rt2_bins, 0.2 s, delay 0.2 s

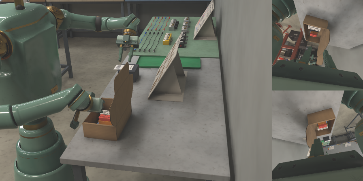R 447 -199 206, 0 76 -66, -100 0 1, 0. L 444 207 261, 0 -71 -70, 100 1 -1, 39. Base. Camera 886 -1151 805, -25 86 -45, 97 26 -4

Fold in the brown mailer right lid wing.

0 138 129 124 128 128 128 254 128 128 128 128 128 128 164 128 128 128
